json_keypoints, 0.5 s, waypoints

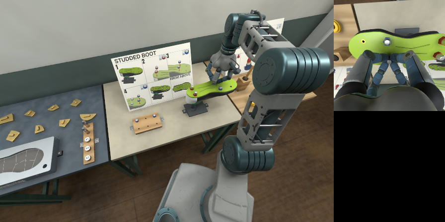R 574 188 988, 0 0 -100, 8 100 0, 13, tips 0 -16 156, 16 0 157, 0 16 157, -17 0 157. Base. Head 25 57. Camera 3 193 1493, 49 23 -84, 43 -90 0
{"arm": {"points": [573.6, 187.6, 1107.5, 572.4, 170.8, 987.5, 575.0, 204.2, 987.5], "thumb": [0.0, -16.1, 156.4], "index": [16.1, 0.0, 157.2], "middle": [0.0, 16.3, 156.9], "ring": [-16.6, 0.0, 156.9]}, "base": [0.0, 0.0, 0.000], "head": [0.442, 1.003]}

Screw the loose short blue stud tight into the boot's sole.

{"arm": {"points": [574.6, 187.8, 1106.9, 564.5, 183.6, 986.9, 584.5, 191.6, 986.9], "thumb": [0.0, -6.5, 151.8], "index": [-0.7, 0.0, 148.3], "middle": [0.0, -0.5, 148.0], "ring": [0.3, 0.0, 147.9]}}
